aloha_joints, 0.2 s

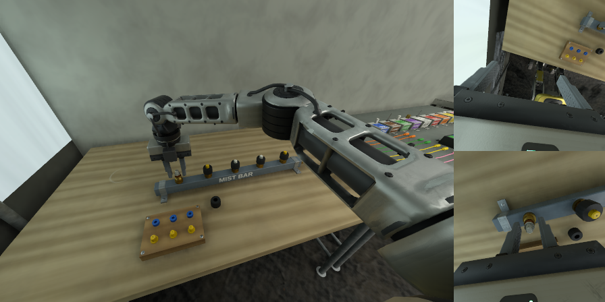R joints 98 5 -102 62 -78 84 -118, 524 -4 80, 0 0 -100, -12 -99 0, 32. L joints -17 137 43 86 135 -105 28, 380 300 373, 0 0 -100, 0 -100 0, 110. Torso joints 376. Base. Head -20 34. Camera 123 -30 417, 77 -28 -57, -34 -94 0
[-0.302, 2.389, 0.747, 1.509, 2.357, -1.840, 0.491, 1.00, 1.704, 0.092, -1.776, 1.088, -1.361, 1.465, -2.052, 0.29, 0.376, 0.000, 0.000, 0.000, -0.352, 0.602]

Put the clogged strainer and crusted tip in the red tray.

[-0.302, 2.389, 0.747, 1.509, 2.357, -1.840, 0.491, 1.00, 1.705, 0.092, -1.776, 1.088, -1.361, 1.465, -2.052, 0.09, 0.376, 0.000, 0.000, 0.000, -0.351, 0.602]
